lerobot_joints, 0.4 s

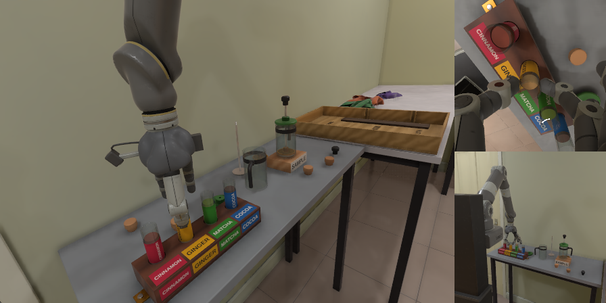R joints -7 48 -3 107 -3 30 35, 571 47 113, -1 0 -100, 75 -66 -1, 24, tips 0 -25 175, 30 95 176, 0 22 178, -30 95 176. Torso joints 931. Base. Camera 250 297 382, 56 -75 -36, -82 -56 -10
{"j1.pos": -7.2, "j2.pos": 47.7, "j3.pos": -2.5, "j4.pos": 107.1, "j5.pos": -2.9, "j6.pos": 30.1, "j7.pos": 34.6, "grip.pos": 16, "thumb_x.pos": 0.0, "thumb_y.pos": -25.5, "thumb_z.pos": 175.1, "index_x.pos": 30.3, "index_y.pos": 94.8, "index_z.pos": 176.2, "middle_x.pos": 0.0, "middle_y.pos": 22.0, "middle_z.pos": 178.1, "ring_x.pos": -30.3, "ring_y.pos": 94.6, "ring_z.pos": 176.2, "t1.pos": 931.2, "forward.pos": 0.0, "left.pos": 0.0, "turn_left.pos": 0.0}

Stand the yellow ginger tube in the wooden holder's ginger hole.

{"j1.pos": -7.1, "j2.pos": 47.6, "j3.pos": -2.5, "j4.pos": 107.2, "j5.pos": -2.9, "j6.pos": 30.1, "j7.pos": 34.5, "grip.pos": 22, "thumb_x.pos": 0.0, "thumb_y.pos": -30.5, "thumb_z.pos": 175.4, "index_x.pos": 30.3, "index_y.pos": 94.9, "index_z.pos": 176.1, "middle_x.pos": 0.0, "middle_y.pos": 26.6, "middle_z.pos": 178.5, "ring_x.pos": -30.3, "ring_y.pos": 94.7, "ring_z.pos": 176.1, "t1.pos": 931.1, "forward.pos": 0.0, "left.pos": 0.0, "turn_left.pos": 0.0}
